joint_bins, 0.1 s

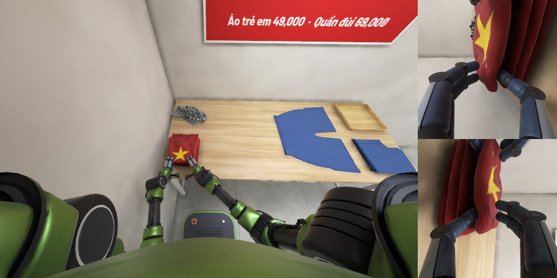R joints -46 -5 87 -10 -50 17, 477 125 892, 81 52 -29, 24 16 96, 27, tips 0 -23 146, 12 21 146, -12 21 147. L joints 12 -24 103 14 -48 -26, 475 241 892, 95 -12 -30, -30 4 -95, 27, tips 0 23 145, 12 -21 146, -12 -21 147. Torso joints 746. Base. Head 0 57. Camera 101 1 1738, 54 0 -84, 0 -100 0

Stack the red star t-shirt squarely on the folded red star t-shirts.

127 127 130 127 127 129 54 128 128 128 128 128 128 128 128 128 128 127 129 128 128 128 61 128 128 128 128 128 128 128 128 128 128 128 128 128 128 128
